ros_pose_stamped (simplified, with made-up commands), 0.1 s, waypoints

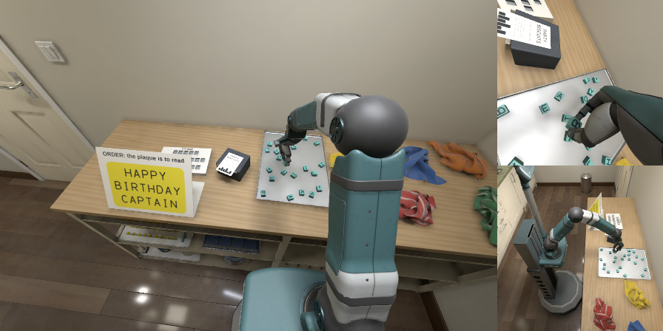R 581 87 110, -31 -21 -92, 86 35 -37, 7, tips 16 31 124, 16 61 125, 7 44 65. Base. Camera 16 182 747, 63 7 -77, 12 -99 0
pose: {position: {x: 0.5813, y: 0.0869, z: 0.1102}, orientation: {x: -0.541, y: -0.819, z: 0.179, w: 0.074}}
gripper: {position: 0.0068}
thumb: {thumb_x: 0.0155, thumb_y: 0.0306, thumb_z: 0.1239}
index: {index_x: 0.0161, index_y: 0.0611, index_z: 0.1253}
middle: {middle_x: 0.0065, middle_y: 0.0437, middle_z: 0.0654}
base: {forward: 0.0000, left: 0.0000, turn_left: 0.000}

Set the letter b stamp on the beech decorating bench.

pose: {position: {x: 0.5127, y: 0.1635, z: 0.1045}, orientation: {x: -0.347, y: -0.901, z: 0.255, w: 0.064}}
gripper: {position: 0.0000}
thumb: {thumb_x: 0.0163, thumb_y: 0.0399, thumb_z: 0.1215}
index: {index_x: 0.0174, index_y: 0.0512, index_z: 0.1223}
middle: {middle_x: 0.0066, middle_y: 0.0447, middle_z: 0.0630}
base: {forward: 0.0009, left: 0.0000, turn_left: 0.000}
